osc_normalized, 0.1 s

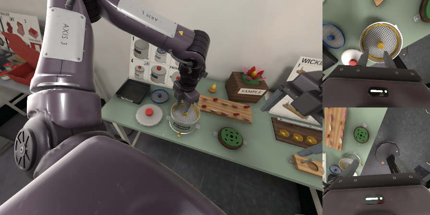R 413 -82 317, -1 0 -100, -64 -77 0, 110. L 445 204 133, 0 1 -100, -32 -95 -1, 44. Camera 112 49 582, 47 40 -79, 64 -77 0

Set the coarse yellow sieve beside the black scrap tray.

[0.003, -0.002, -0.001, 0.000, 0.000, 0.000, -1.00, 0.019, -0.035, -0.025, 0.000, 0.000, 0.000, 0.20]
